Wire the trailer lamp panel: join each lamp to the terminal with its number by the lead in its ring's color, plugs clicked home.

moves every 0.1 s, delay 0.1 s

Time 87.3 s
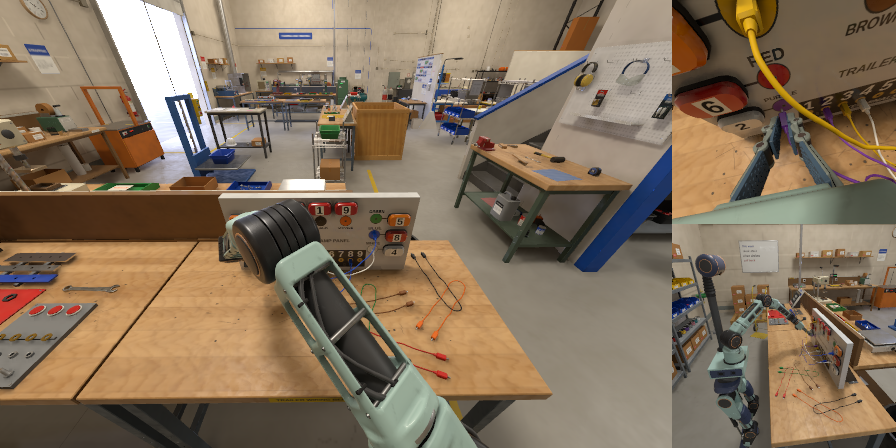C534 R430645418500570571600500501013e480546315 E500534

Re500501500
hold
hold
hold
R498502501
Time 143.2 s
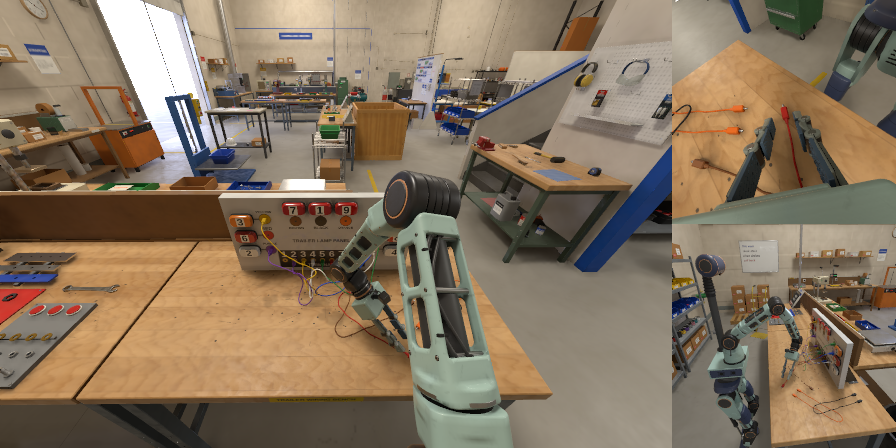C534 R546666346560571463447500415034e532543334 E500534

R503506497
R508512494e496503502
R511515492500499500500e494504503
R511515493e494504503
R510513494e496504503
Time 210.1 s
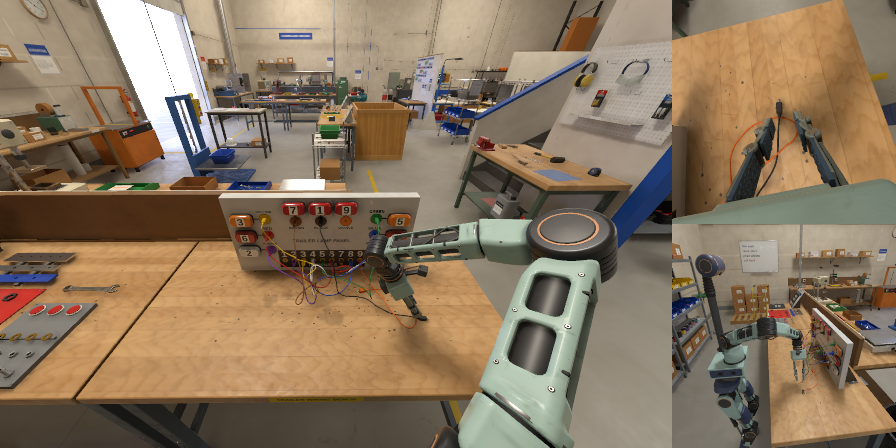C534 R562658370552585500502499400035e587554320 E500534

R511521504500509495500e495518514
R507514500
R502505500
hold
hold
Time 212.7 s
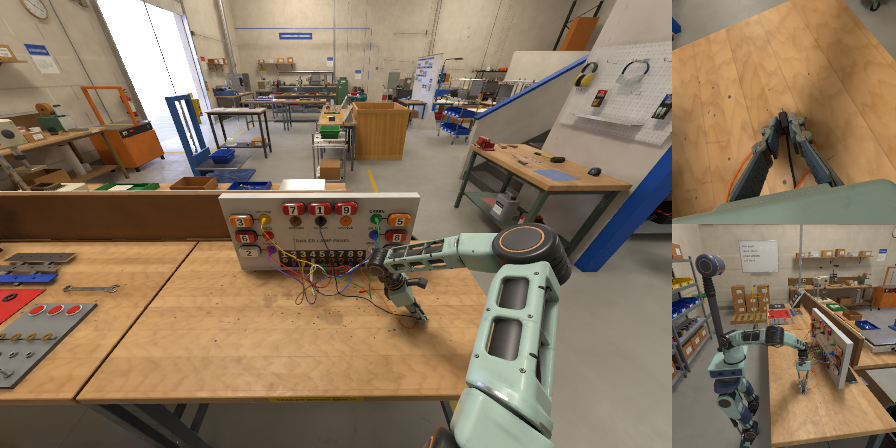C534 R571674373556582493487500401014e584566329 E500534

hold
hold
hold
R496485497500499501500e503492494
R491470492500496502500e505480487
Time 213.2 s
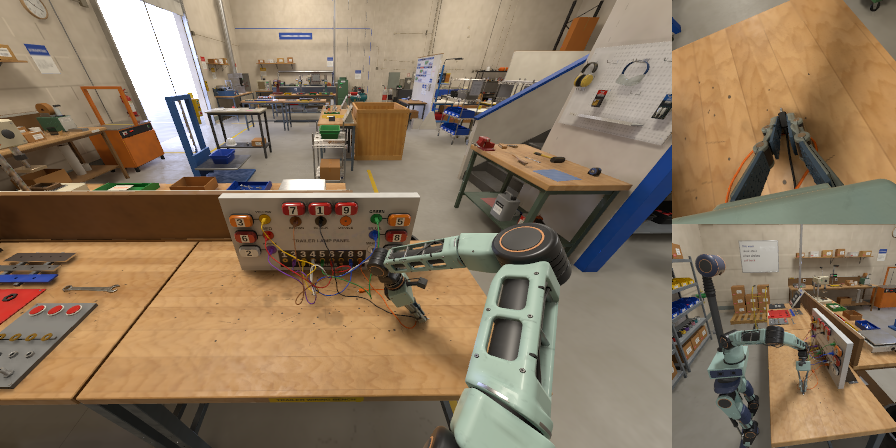C534 R571673373556582493488500401013e584566329 E500534

R484462486500490504500e507469479
R478461482499484507500e509465472
R474467479498478509500e511467467
R470473477498474510500e514473464
R465479477497471510500e513481468
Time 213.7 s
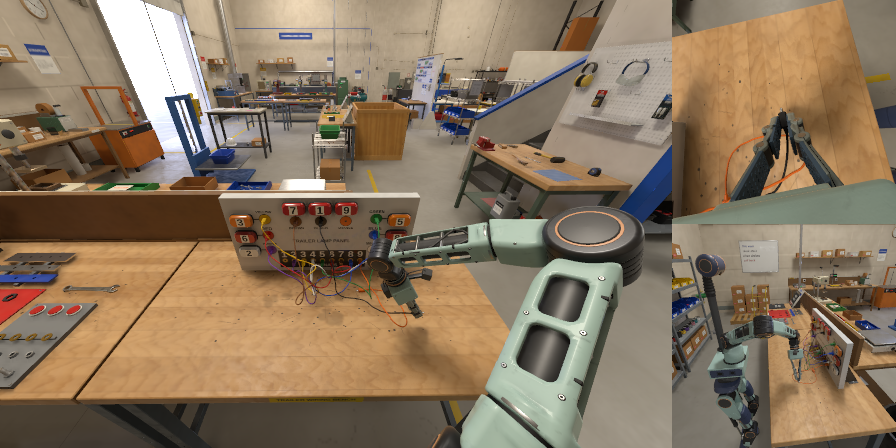C534 R560654364546588508518500402013e589551316 E500534

R462484480496471508500e509488478
R456490484496470505500e502494492
R451495488497469504500e496499504
R448499491498469503500e491502512
R445500492498469502500e487503518
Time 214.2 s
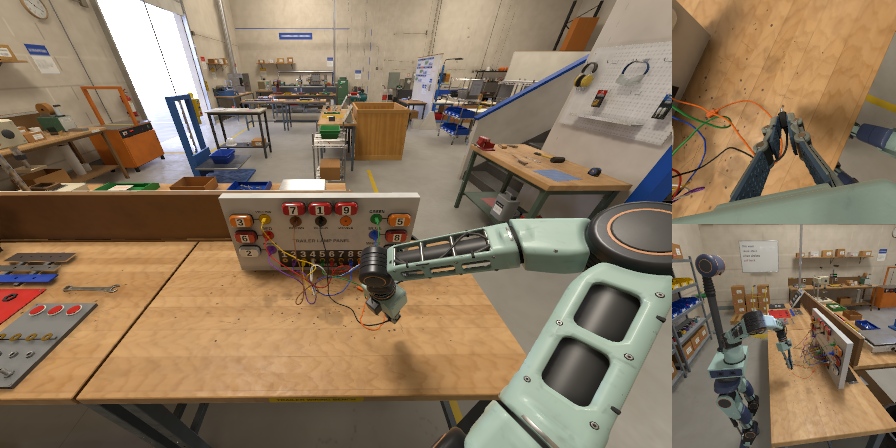C534 R536647355527593525568500427013e591544307 E500534

R444501493499471501500e482505524
R443502495500472501500e477505527
R444505498501476500500e470506531
R443507500502480500500e462507533
R443508504504484500500e456507533
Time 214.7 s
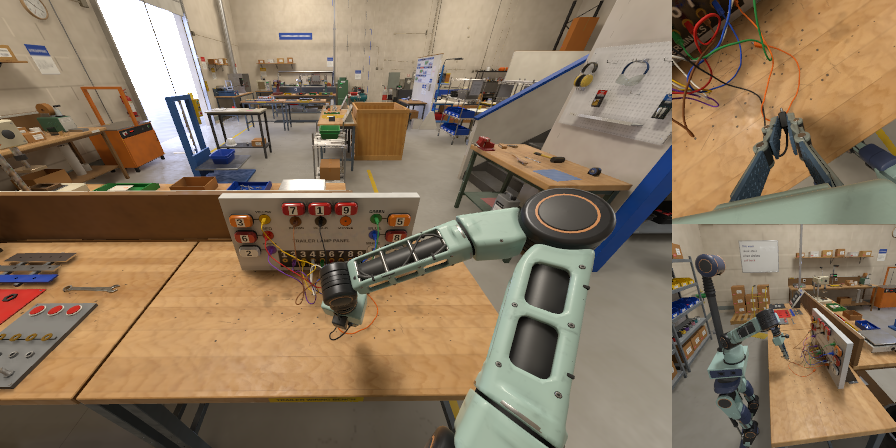C534 R505649352512593535595499470013e579546321 E500534

R445508506505486500500e453509530
R443509506505487500500e450510527
R444509506506488500500e451512523
R445509507506488500500e452514519
R444509510506489500500e452516516
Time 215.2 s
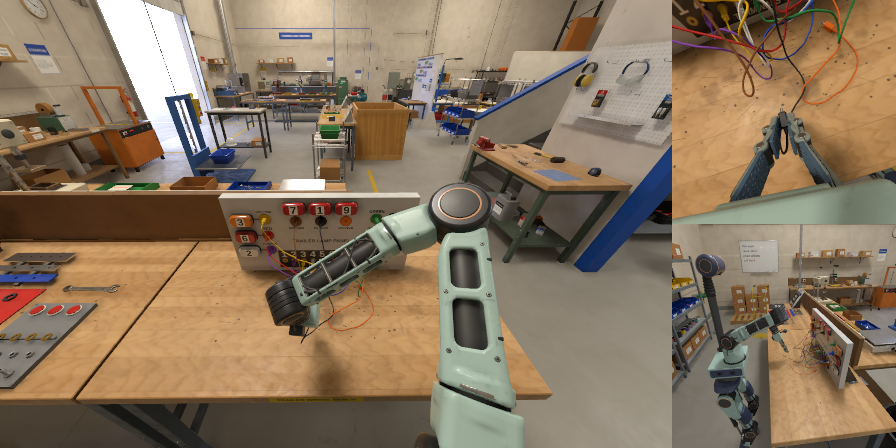C534 R474654354503589546600499494013e552551337 E500534

R446510516506494501500e453517512
R450511522506498501500e454519510
R453511529506502501500e456522508
R458511535506505501500
R469509544505505501500
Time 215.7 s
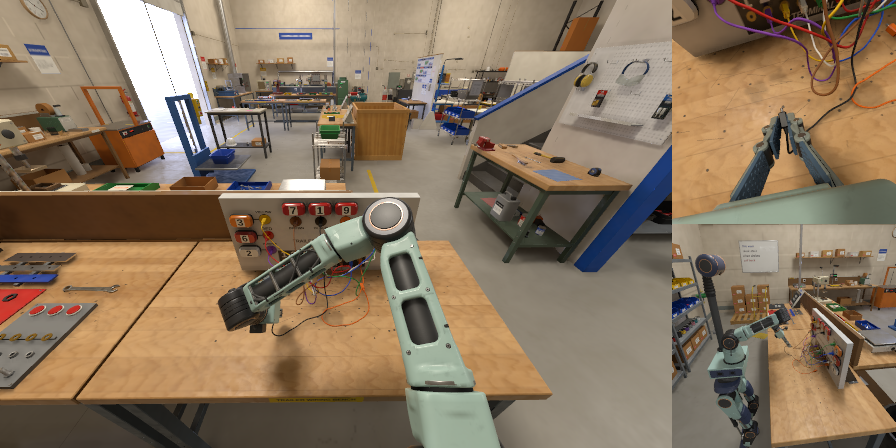C534 R446660365501584554600499499013e525562344 E500534

R480506549503503501500
R490503542501502501500e495513503
R496501531e500510503
R499500517
R501499507
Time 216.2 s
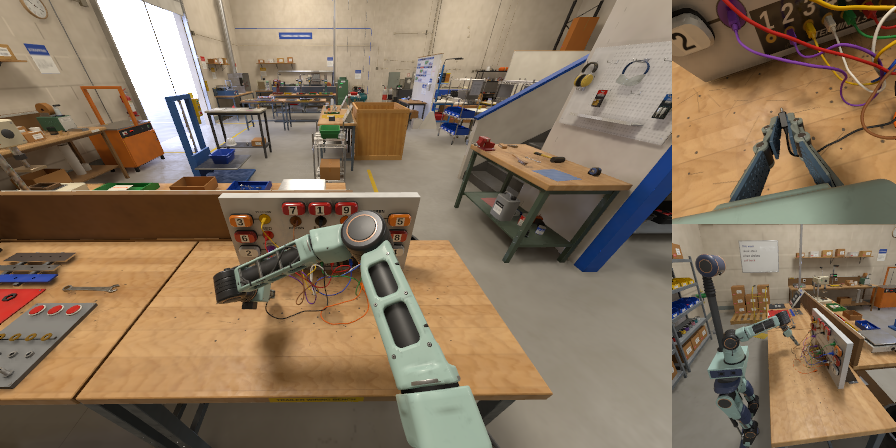C534 R437662385504582557600499494013e515570345 E500534

hold
hold
hold
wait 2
R503500511
R505500522500499500500
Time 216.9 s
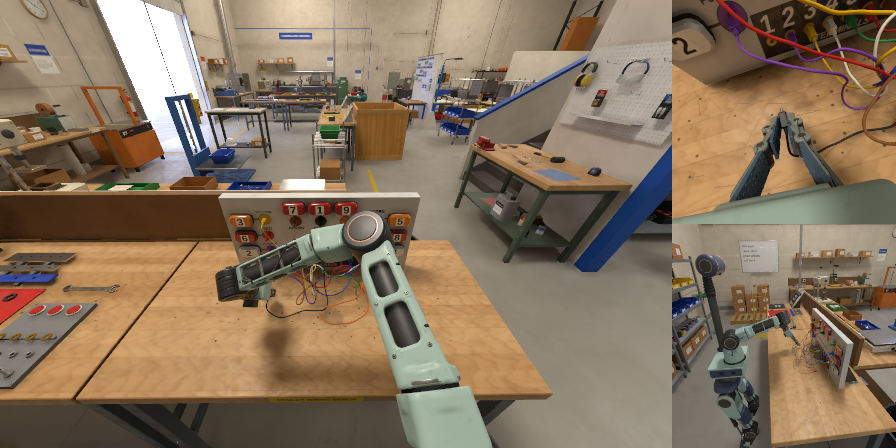C534 R437662387503582557600500494013e515570345 E500534

R507500529500497500500
R507499532e511505503
R508498534501497501500e511507504
R509498534501497501500e511505503
R508497533500497500500e507504502
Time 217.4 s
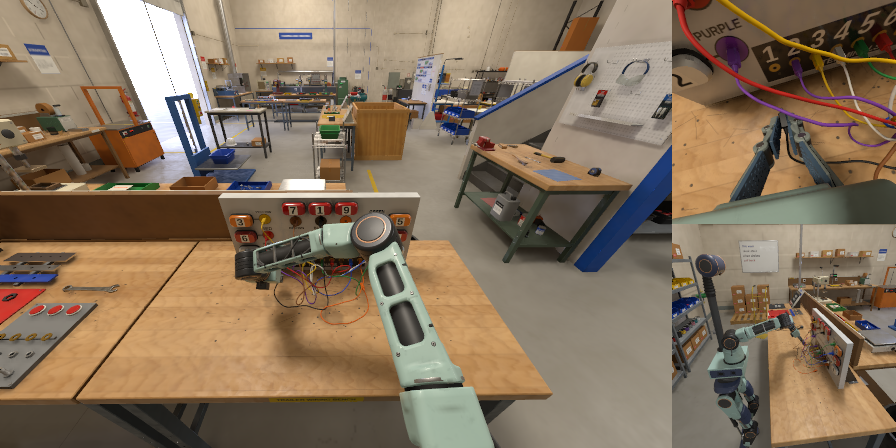C534 R442662406501582558600500499013e521572347 E500534

R507496533e504506502
R504496529
R502498524
R500499513
hold
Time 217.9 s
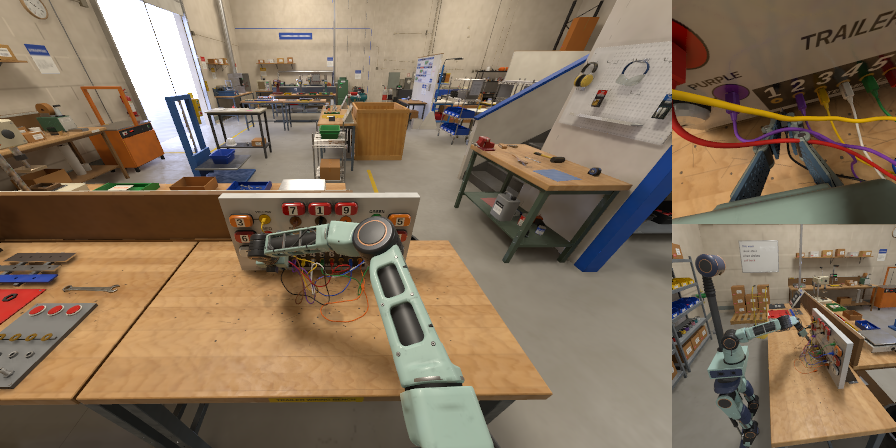C534 R444660419500582557600500500013e521575348 E500534

R499499500
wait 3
R500500500
hold
hold
R498501503501500500500
R497502507502500500500
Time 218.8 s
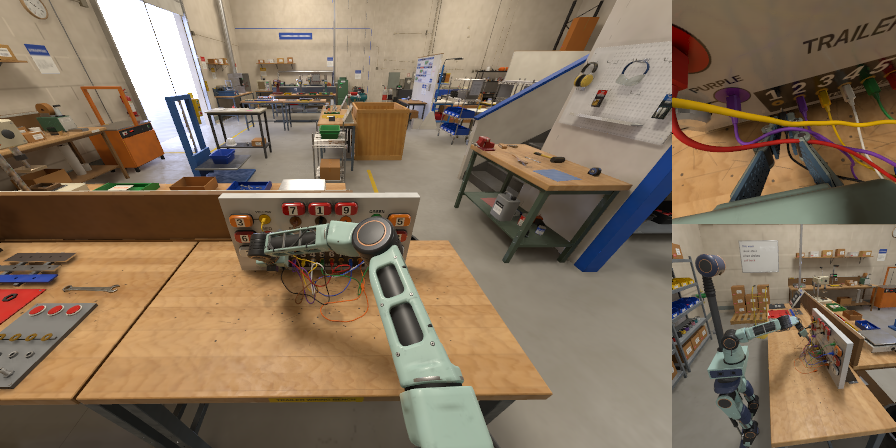C534 R444660420500582557600500500013e521575348 E500534

R497502508502500500500
R499500508
R500500508
R500500509
R500500511
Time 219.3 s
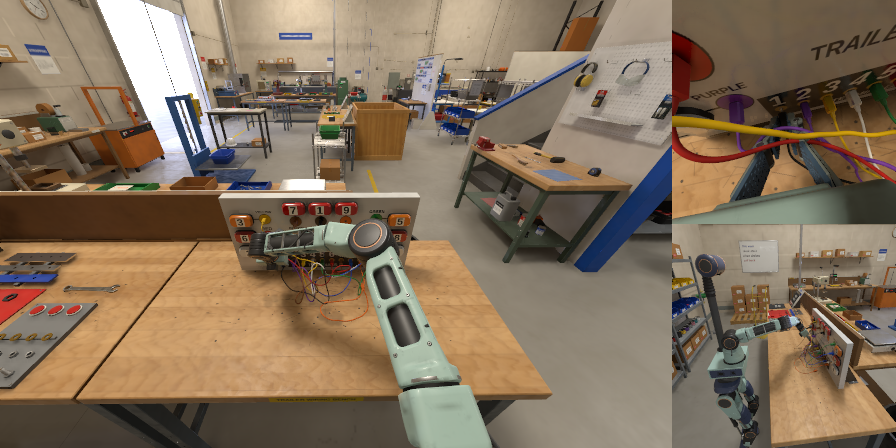C534 R443661423500581559600500500013e519576348 E500534

R500500513
R500500515
R500500517
R500501515
hold
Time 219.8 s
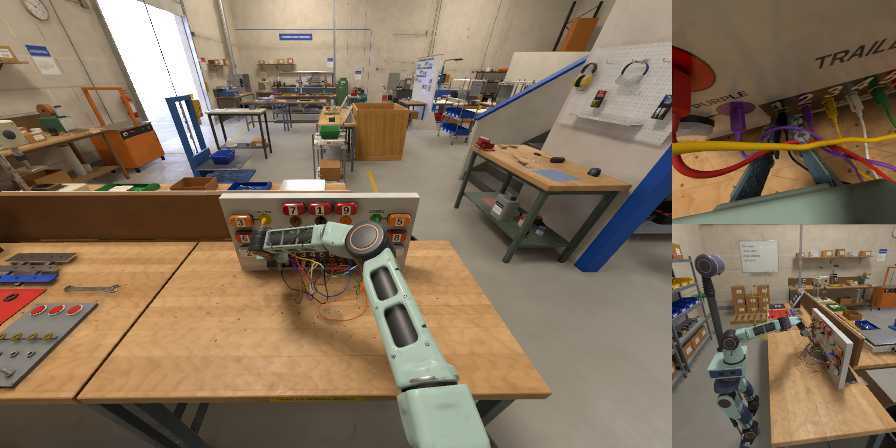C534 R443660425500582557600500500013e517578348 E500534

hold
R500501509
R501501505e505501501
R501501502
R501501500
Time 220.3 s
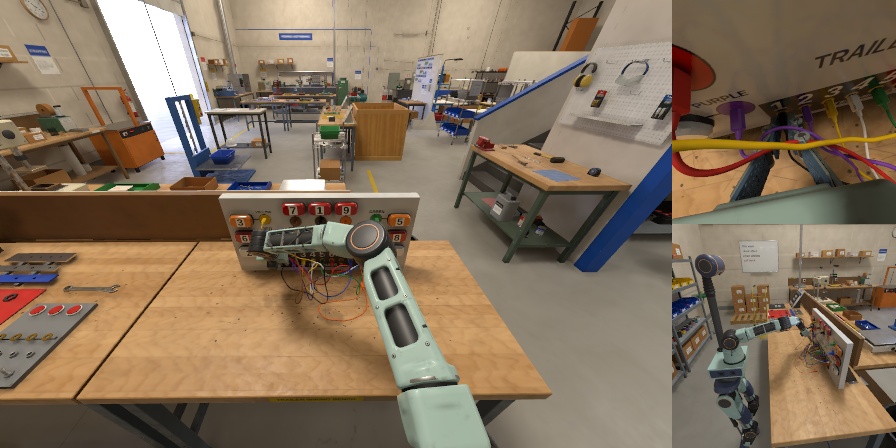C534 R443661425500581558600500500013e518577348 E500534

hold
R500500500
hold
hold
R500500500500500500517
hold
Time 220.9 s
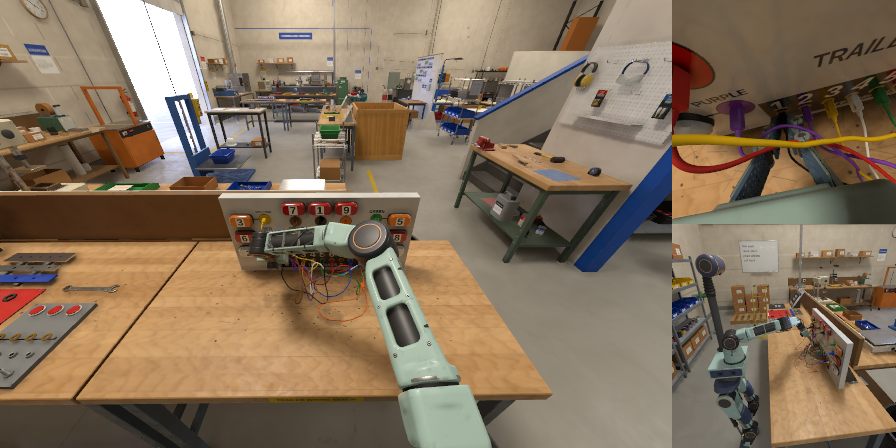C534 R443661424500581559600500501013e519577348 E500534

hold
hold
hold
hold
R500495493
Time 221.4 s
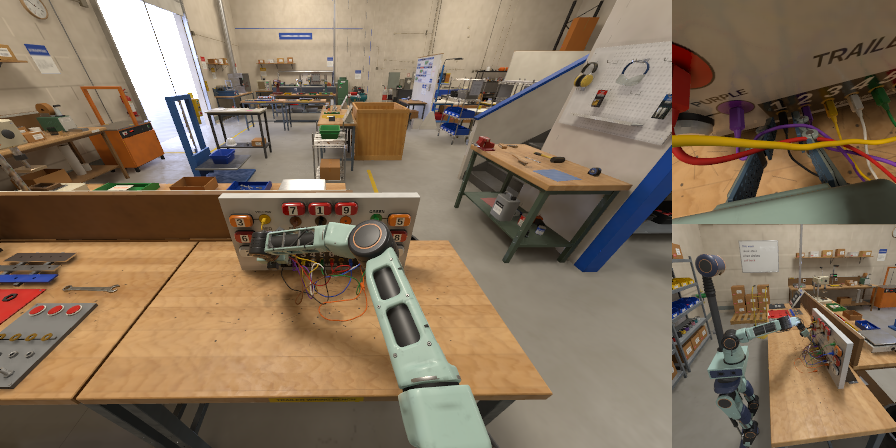C534 R443661424500581559600500501030e519577348 E500534

R500485481
R499479466499500500500
R497480453497500500500e509477495
R496484445496500499500e507480495
R495487442495500499500e504481494
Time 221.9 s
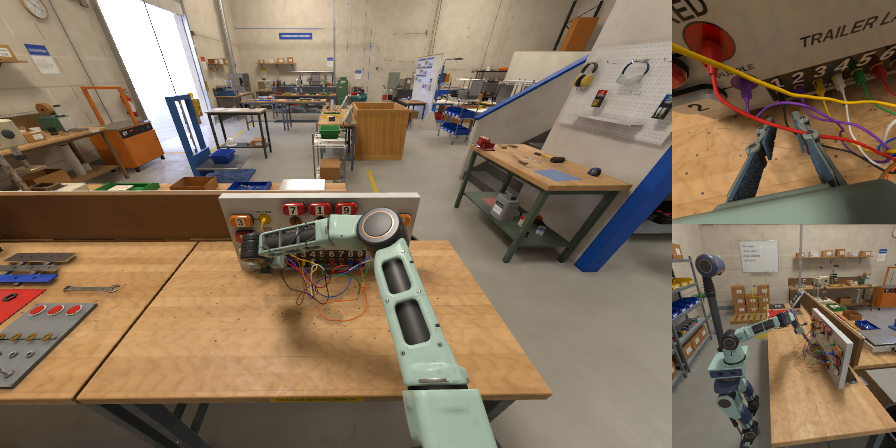C534 R442651404499582557600500501030e523566345 E500534

R499488441494500500500e505480493
R506489440493500500500e510480493
R515488443492500499500e517481493
R523487445491499499500e524481492
R531488449490499499500e533481491
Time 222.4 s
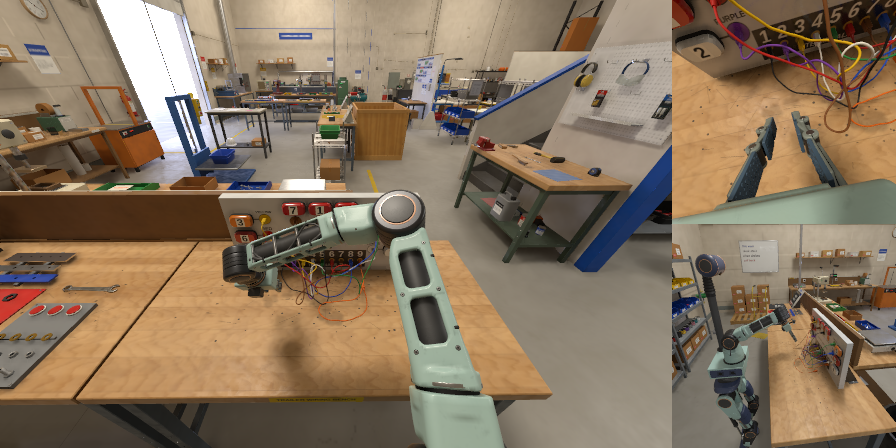C534 R446645375498588548600500503030e528557342 E500534

R540489455491499499500e540482489
R548493466493498499500e548486487
R556497478494498499500e556490484
R560500489496498500500e560495480
R561503495497497500500e562498475
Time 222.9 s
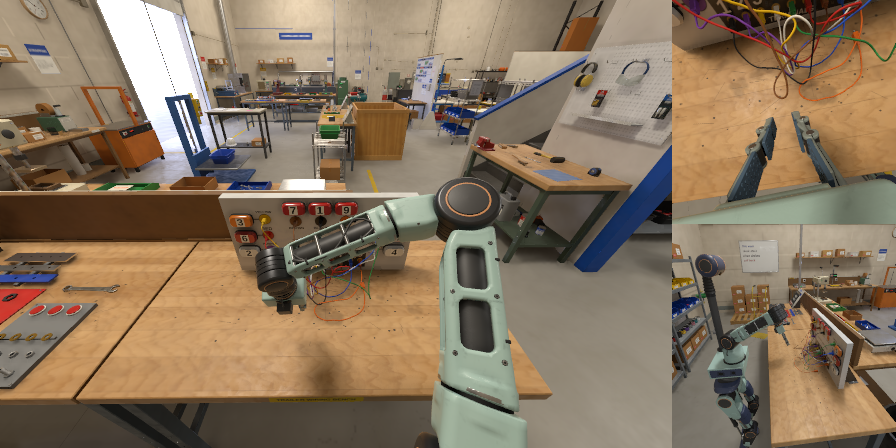C534 R470641357497592538600500507030e552548335 E500534

R562504499497497499500e562501471
R562503500498498499500e560504466
R561503500498498500500e558506460
R560504500499497500500e554508455
R559506504500497499500e549512454
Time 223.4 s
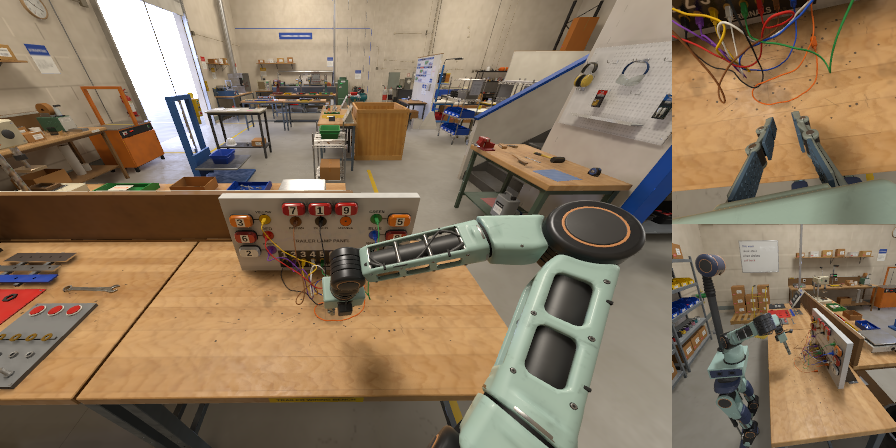C534 R504643357495593535599501512030e586550318 E500534

R558511512502497499500e542516455
R551516522504497500500e534520463
R543521532507497501500e525524476
R536525540509497501500e520527486
R533528544510497501500e515530493
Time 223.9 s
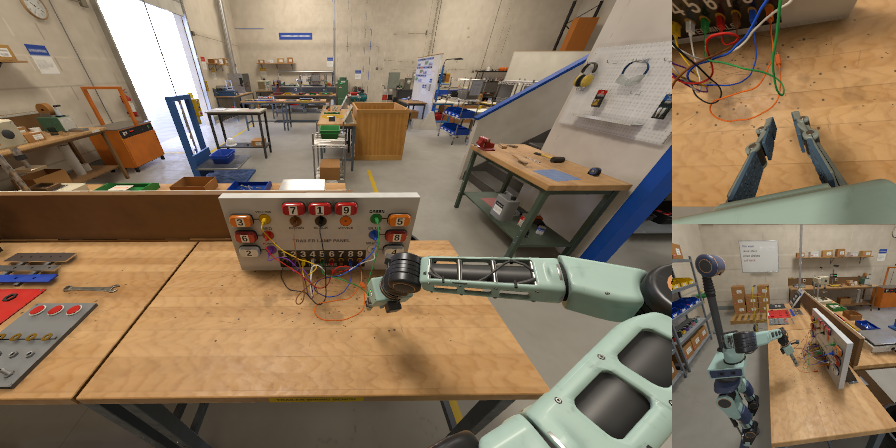C534 R532651369492590542598500518030e608560297 E500534

R525529546512497502500e514540498
R512530547517498503500e513552502
R501529543518499503500e510559505
R491522532516499503500
R489512519512500503500
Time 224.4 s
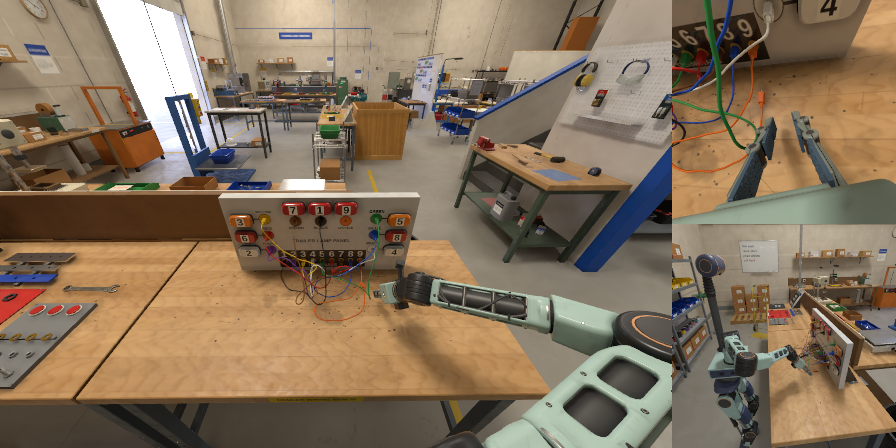C534 R540667394485574565597500523030e616589296 E500534

R493505508
R498500502502500500500
hold
R499500500
hold
hold
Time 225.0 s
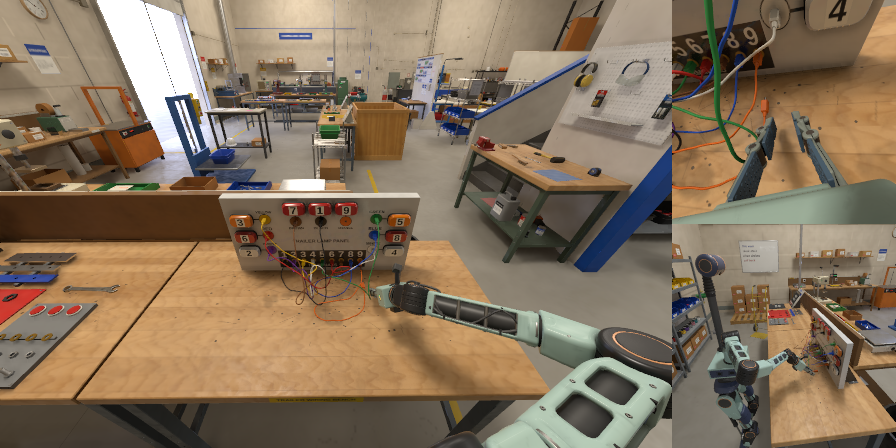C534 R538668396484571569597500523030e616595296 E500534

hold
R492501501
R484501502
R481501502
R480502502
R483502502
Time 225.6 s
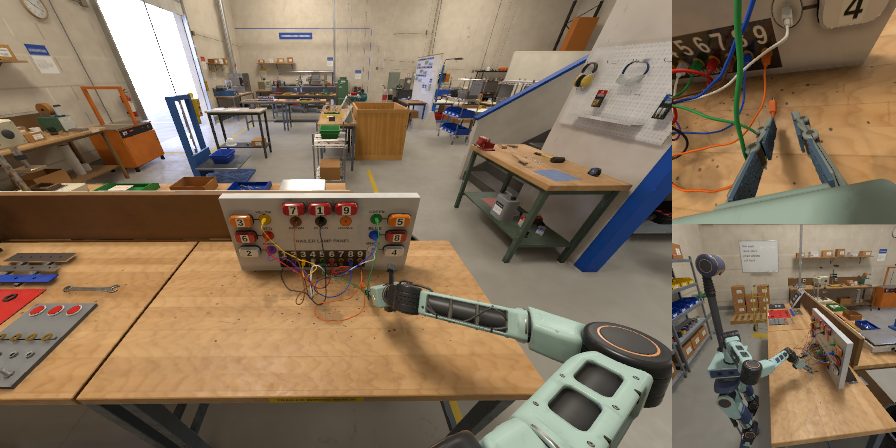C534 R533669396484571569597500523030e614597300 E500534

R488501501
R494500500
R498500500
hold
hold
hold
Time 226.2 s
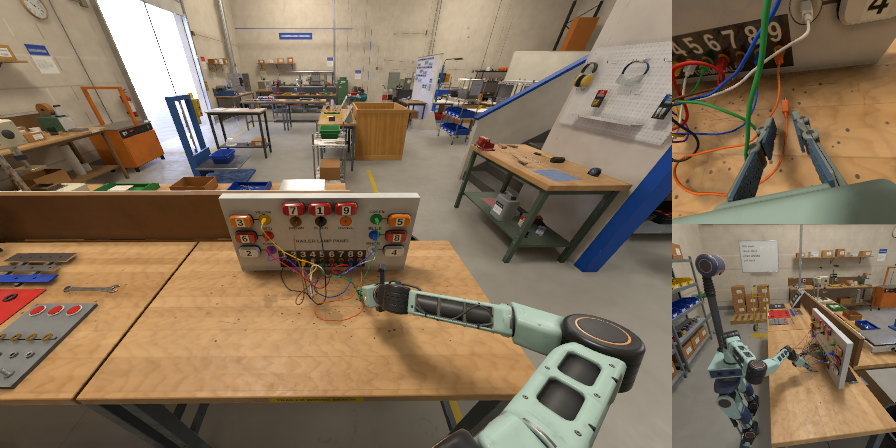C534 R527669397484571569597500522030e611599305 E500534

R499504505500505500496
R497508511500510500500
R496509515500511500500
R498507516500509500500
R500504514500505500500
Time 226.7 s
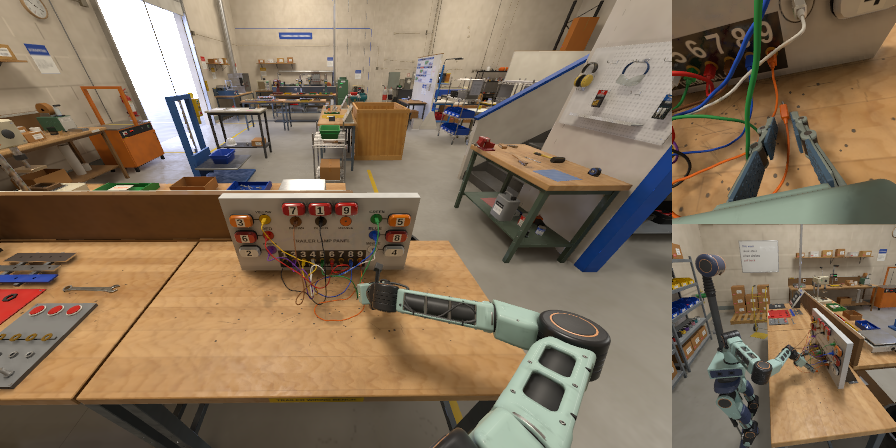C534 R526672402493571570600500510026e607604310 E500534

R500502511500502500500
R500500506
hold
hold
hold
hold
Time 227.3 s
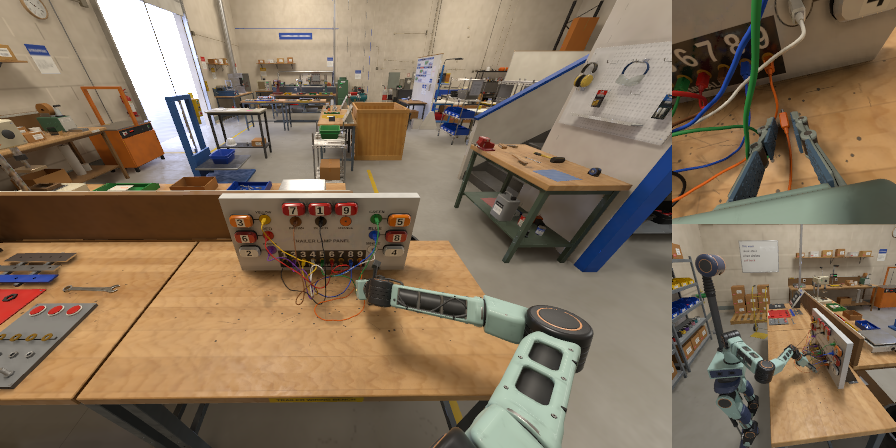C534 R526673406495571570600500507026e604605314 E500534

R500500500500500500474
hold
hold
hold
hold
hold
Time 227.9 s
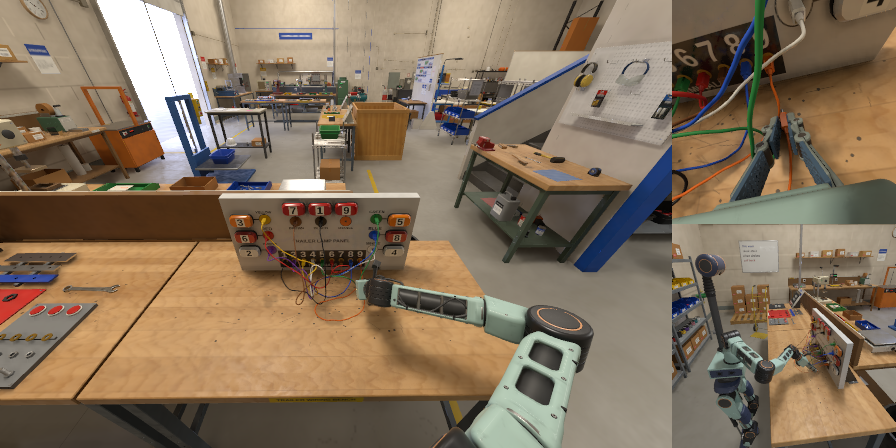C534 R526673406495571570600500507013e604605314 E500534

hold
hold
R502499494
R504497488499500500500
R506494483497500500500
R507493481496500499500
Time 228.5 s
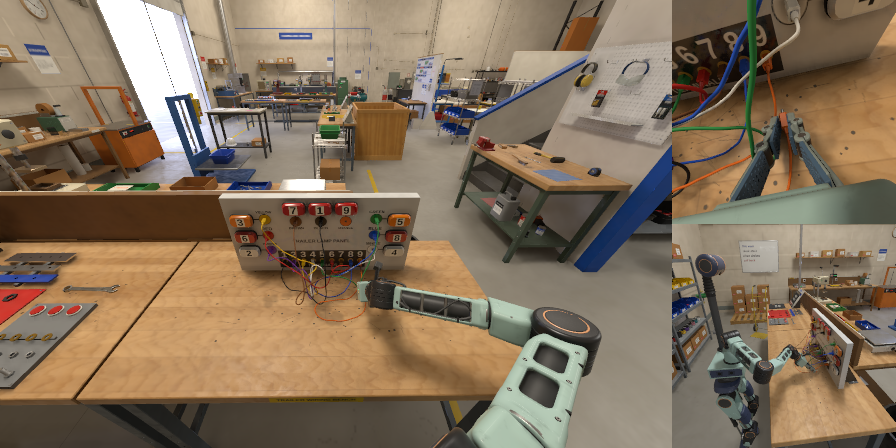C534 R527672402495572570600500507013e606605313 E500534

R508493480495500499500
R509492480494500500500
R508492483494500500500e506486491
R506493487495500500500e504491493
R503497492
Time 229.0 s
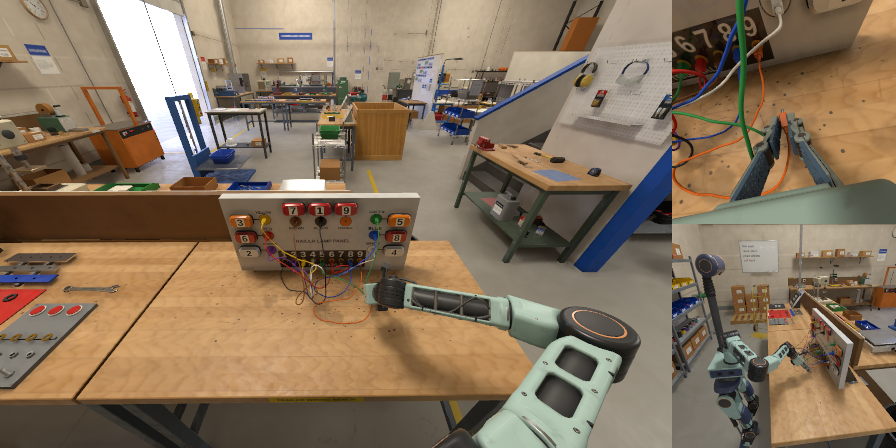C534 R531668392495578563600500507013e610597307 E500534

hold
hold
R500500501
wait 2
R506494488496501499500
R512487474492501499500
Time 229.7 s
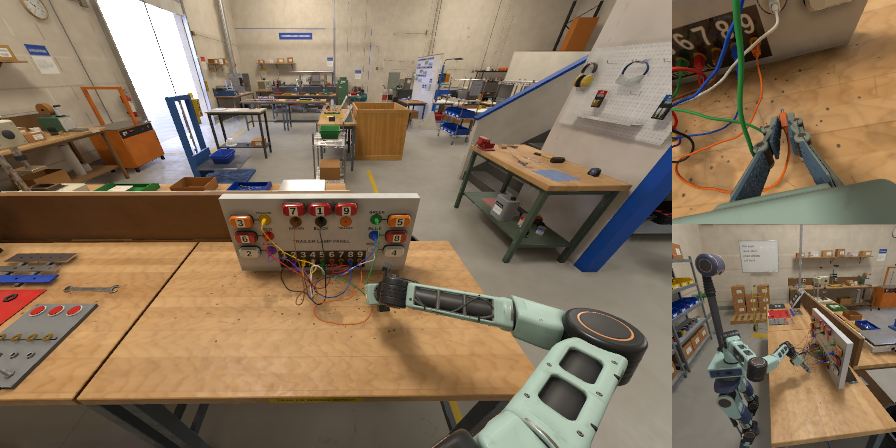C534 R532668391495579562600501507013e611596306 E500534

R514478464489500499500
R513470459488501499500e508465477
R505462460489501499500e504465480
R496455466492501499500e500465486
R487451481
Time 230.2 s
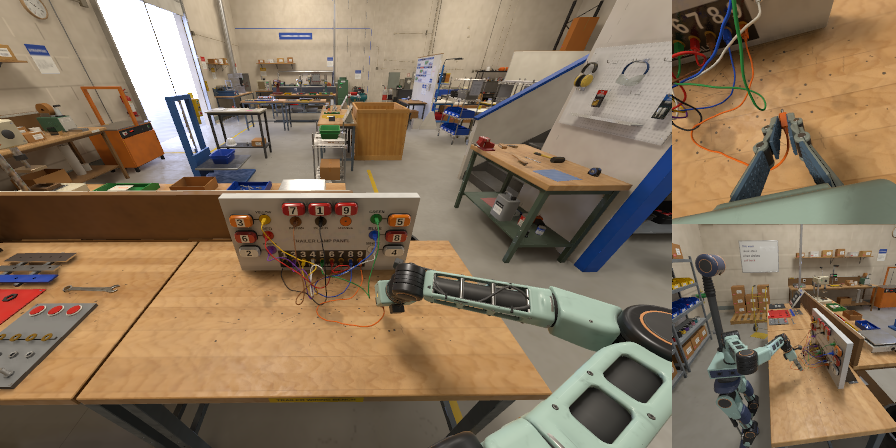C534 R538654372498588547600500505013e614579296 E500534

R479449496500501500500
R474451510504502500500
R471452519507503500500e480474522
R471456525509502501500e478480523
R471460531510502501500e476481523
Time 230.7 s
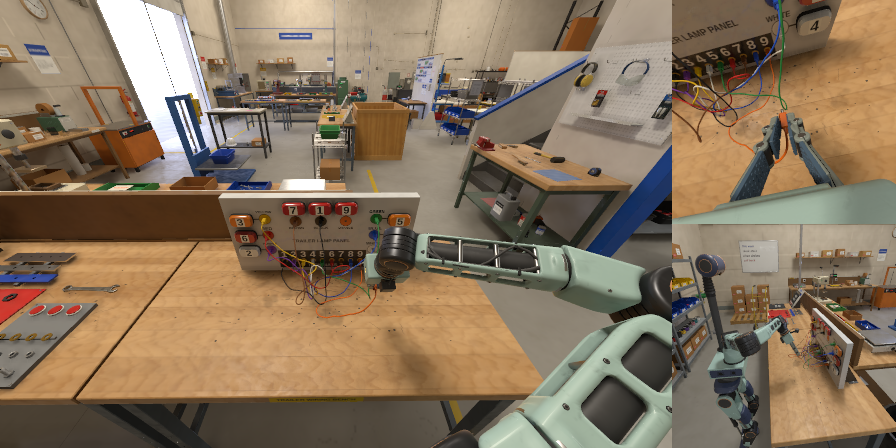C534 R526627371500587549600499502013e607561301 E500534

R473470539511501500500e475485525
R474479547512500500500e475492527
R477487552512500500500e477498527
R481493554511500500500e478504527
R487496556507499500500e480508525
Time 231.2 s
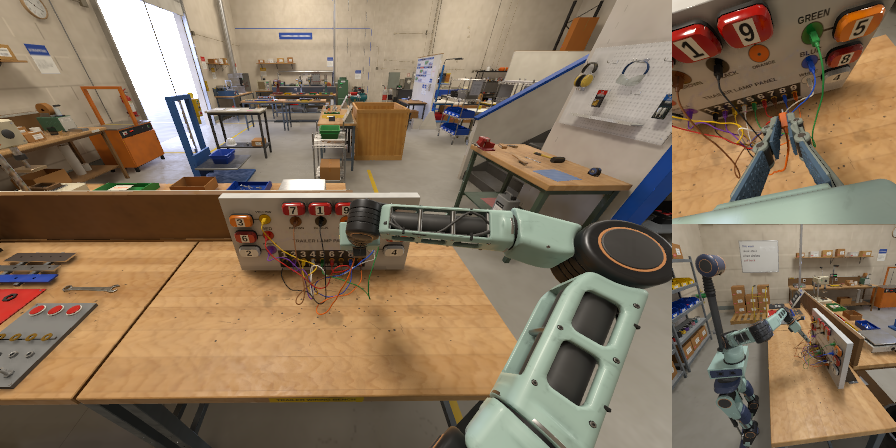C534 R511612393500576565600499500013e592555315 E500534

R492498554504499500500e482510522
R497500543e487510517
R499501529
R501501515500500500500
hold
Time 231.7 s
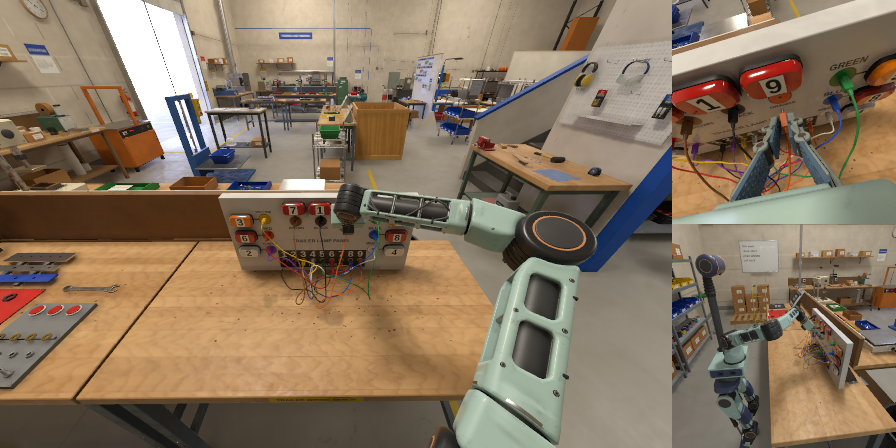C534 R507610417500572569600499500013e583559326 E500534

hold
hold
hold
hold
hold
R500499503501500500500
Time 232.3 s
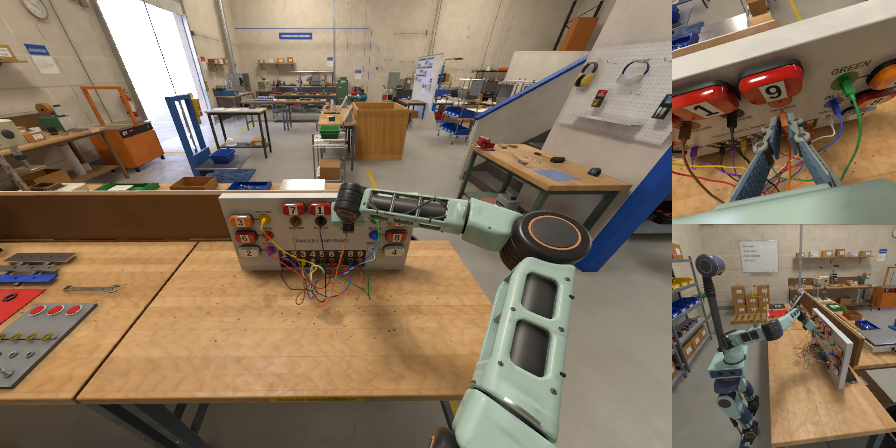C534 R507610419500572569600499500013e583559326 E500534

R501499505502500500500
R501499506
R501499507501499500500
R500500507
R500500507
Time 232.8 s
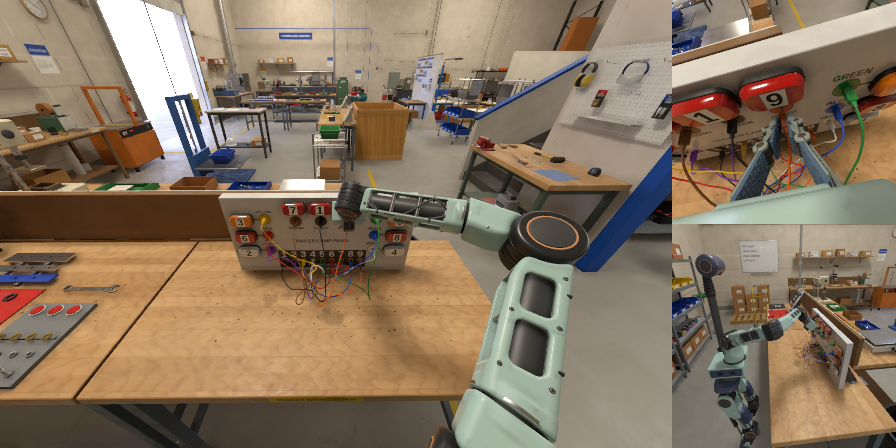C534 R507610422500571571600499501013e583559327 E500534

R499500508
R500500509
R500500511
R501501512
R500501514
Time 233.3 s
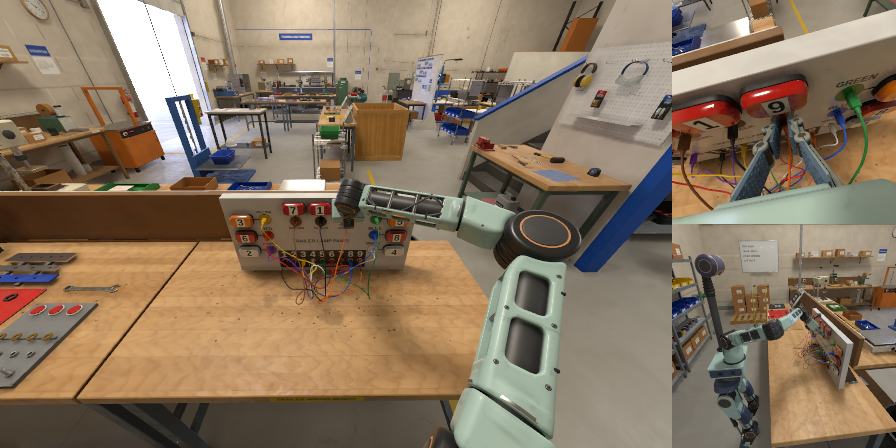C534 R507610425500571570600499501013e581559329 E500534

R501501513
R501501514
hold
hold
R501501509e502505501
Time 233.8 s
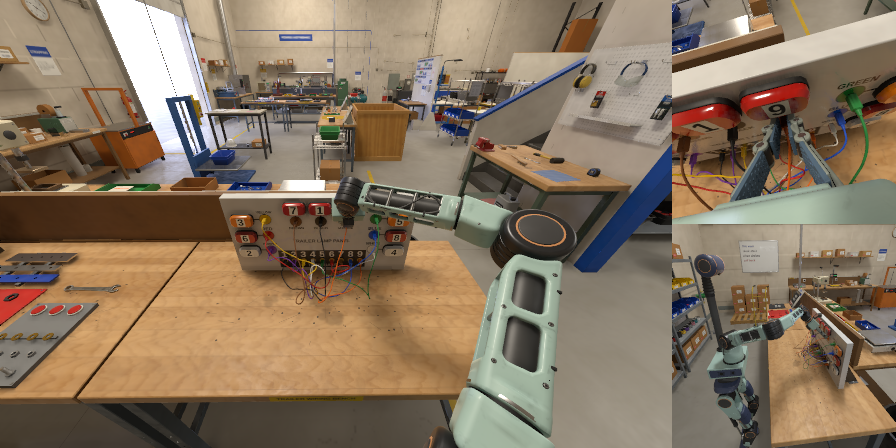C534 R507610426500572569600499501013e580560330 E500534

R501501505
R501501502
R500501499
hold
hold
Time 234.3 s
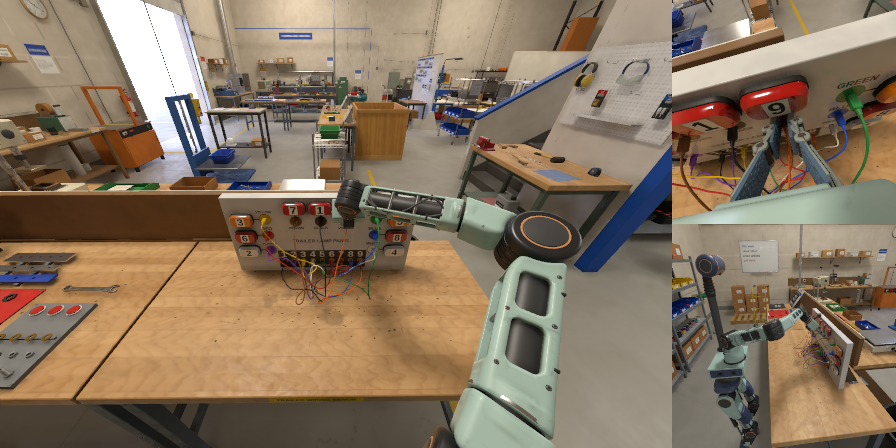C534 R507610425499570571600499501013e581560328 E500534

R500501500500501500521
hold
R500500500500500500500
hold
R500498497
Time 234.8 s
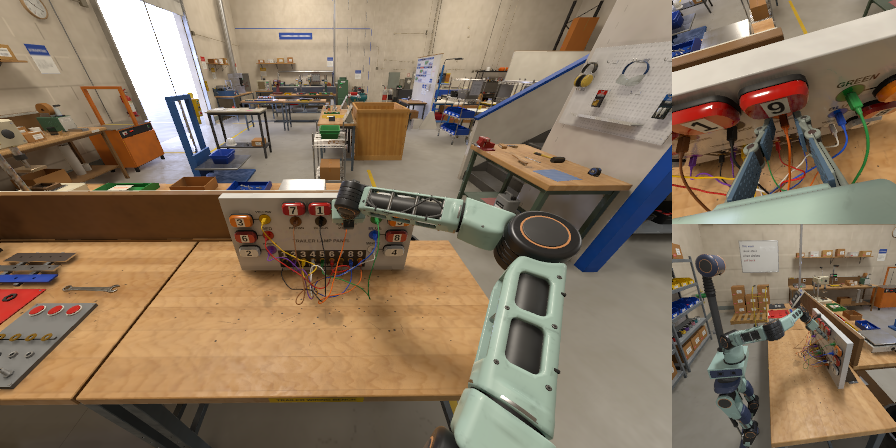C534 R507610425500570571600499501034e581560328 E500534

R500493486
R500488473e509490488
R501489458e514489483
R500494447e516487478
R500500442e515488478
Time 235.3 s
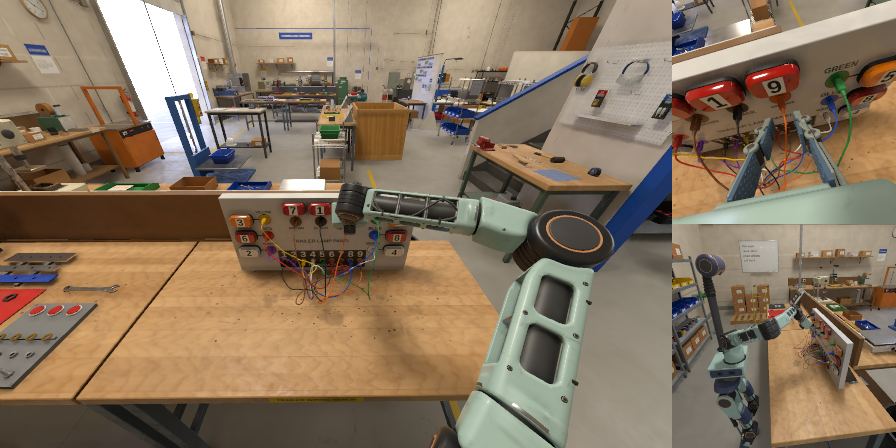C534 R507606410499570571600500501034e585556323 E500534

R500506440e514491480
R500509442e512492482
R500509446e509493484
R500506457e506494489
R500505471
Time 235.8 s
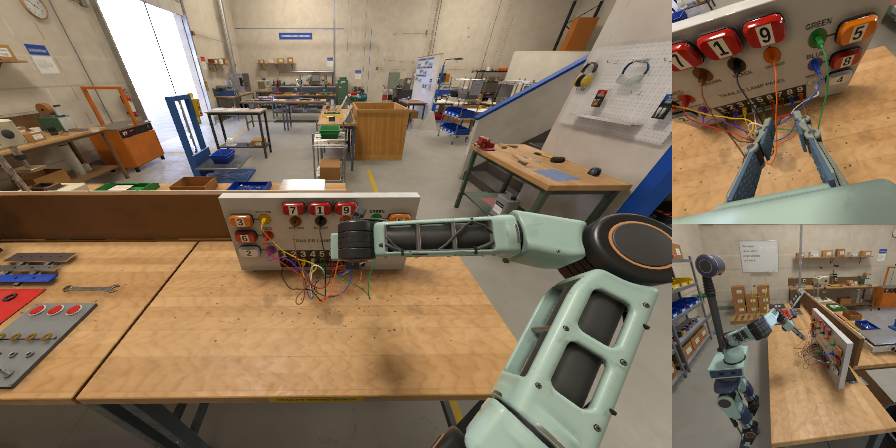C534 R507609380500569572600499501034e593551312 E500534

R500503486
R500501496
hold
hold
hold
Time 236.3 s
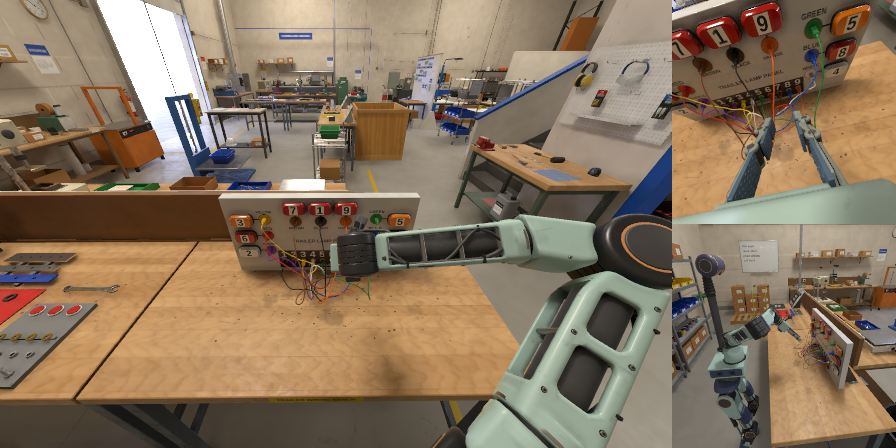C534 R507610374500570571600499501034e593550310 E500534

hold
hold
hold
hold
hold
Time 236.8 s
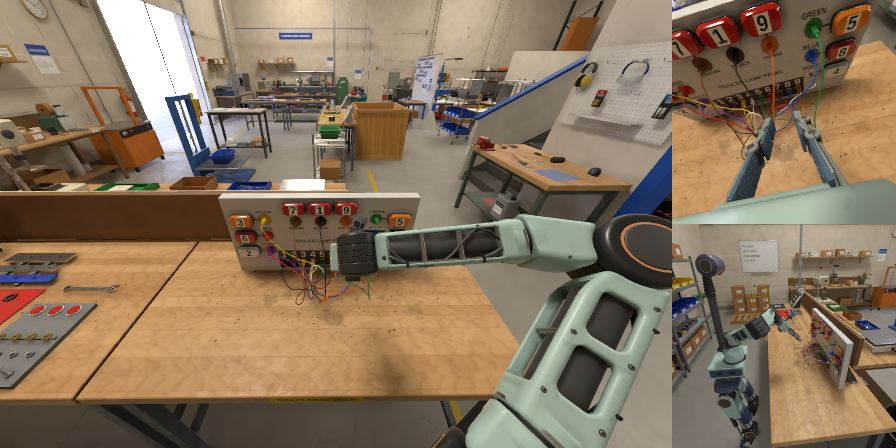C534 R507610374500570571600499501034e593550310 E500534

hold
hold
hold
hold
hold
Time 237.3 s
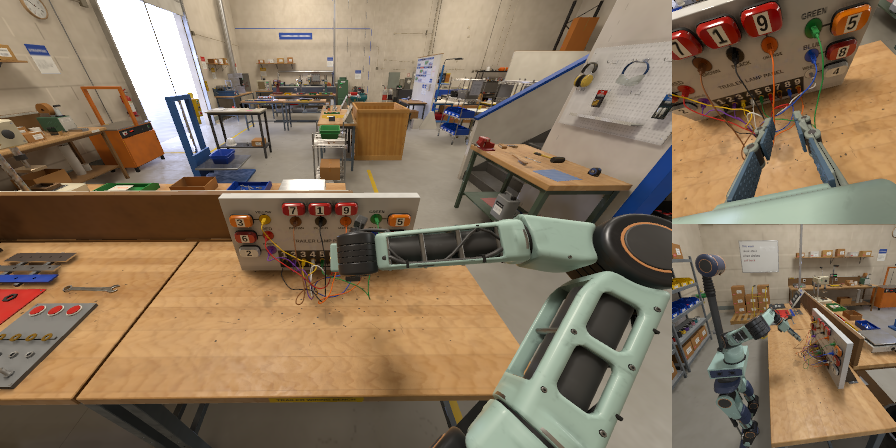C534 R507610374500570571600499501034e593550310 E500534

done
